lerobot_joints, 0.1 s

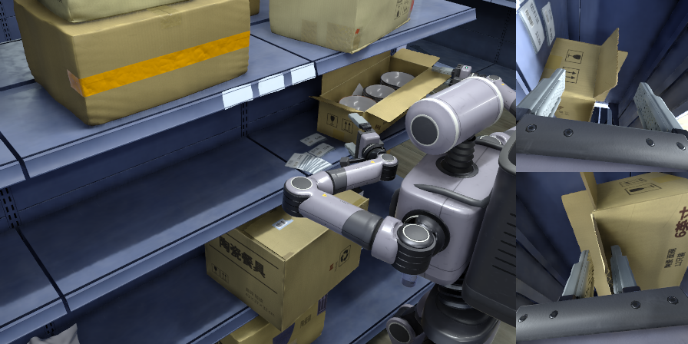R joints 95 109 -92 70 -5 46 3, 389 -709 138, 99 13 0, 0 0 -100, 26. L joints 92 5 -91 121 1 -81 2, 415 -128 138, 82 -57 0, 0 0 100, 94. Torso joints 347. Camera -209 1159 941, 50 -65 -56, -79 -61 1
{"right_j1.pos": 95.2, "right_j2.pos": 109.3, "right_j3.pos": -91.8, "right_j4.pos": 70.4, "right_j5.pos": -4.9, "right_j6.pos": 46.2, "right_j7.pos": 3.3, "right_grip.pos": 28, "left_j1.pos": 92.5, "left_j2.pos": 5.5, "left_j3.pos": -91.1, "left_j4.pos": 120.7, "left_j5.pos": 1.2, "left_j6.pos": -80.6, "left_j7.pos": 1.8, "left_grip.pos": 100, "t1.pos": 346.6}

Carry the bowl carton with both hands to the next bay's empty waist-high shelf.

{"right_j1.pos": 95.2, "right_j2.pos": 109.3, "right_j3.pos": -91.9, "right_j4.pos": 70.3, "right_j5.pos": -4.9, "right_j6.pos": 46.2, "right_j7.pos": 3.3, "right_grip.pos": 0, "left_j1.pos": 92.5, "left_j2.pos": 5.5, "left_j3.pos": -91.1, "left_j4.pos": 120.7, "left_j5.pos": 1.3, "left_j6.pos": -80.6, "left_j7.pos": 1.8, "left_grip.pos": 100, "t1.pos": 346.6}
